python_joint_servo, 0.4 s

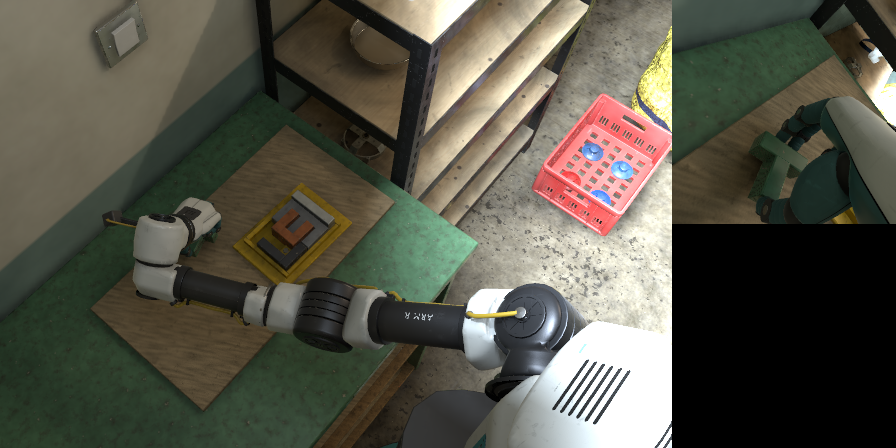R joints 52 7 35 -32 -89 94, 585 -414 58, 0 0 -100, -15 -99 0, 54, tips 16 12 124, 23 81 125, 6 81 126, -10 41 57, -22 41 52. Torso joints 431. Base. Camera 228 160 1295, 7 -46 -88, -98 -18 2
arm.servo_j([0.904, 0.127, 0.619, -0.566, -1.559, 1.636])
arm.gripper.move(0.054)
arm.move_thumb(0.016, 0.012, 0.124)
arm.move_index(0.023, 0.081, 0.125)
arm.move_middle(0.006, 0.081, 0.126)
arm.move_ring(-0.010, 0.041, 0.057)
arm.move_little(-0.022, 0.041, 0.052)
torso.move(0.431)
base.move(0.000, 0.000, 0.000)

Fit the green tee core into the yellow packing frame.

arm.servo_j([0.654, 0.184, 1.173, -0.486, -1.647, 1.249])
arm.gripper.move(0.038)
arm.move_thumb(0.017, 0.035, 0.121)
arm.move_index(0.023, 0.069, 0.124)
arm.move_middle(0.006, 0.068, 0.122)
arm.move_ring(-0.011, 0.043, 0.056)
arm.move_little(-0.022, 0.042, 0.051)
